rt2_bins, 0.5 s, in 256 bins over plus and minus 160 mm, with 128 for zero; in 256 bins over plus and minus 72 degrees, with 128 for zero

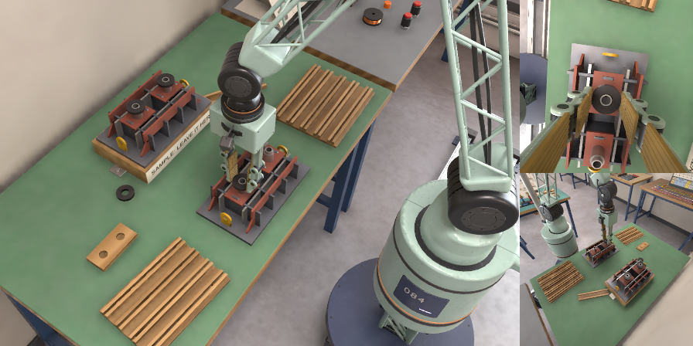R 225 -494 949, 0 0 -100, -1 -100 0, 46. Base. Camera 878 -60 2001, -52 -31 -80, -54 84 3

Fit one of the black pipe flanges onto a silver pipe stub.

0 128 128 128 128 128 128 160 128 128 128
